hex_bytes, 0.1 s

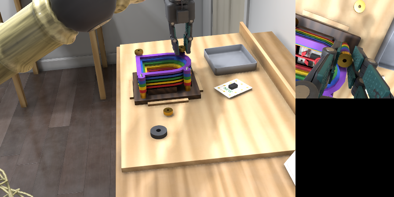R 63 517 1097, 0 100 0, 99 0 12, 22. Camera 640, -4 54 84, 100 8 0

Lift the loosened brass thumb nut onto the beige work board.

8008008007F3800561E35
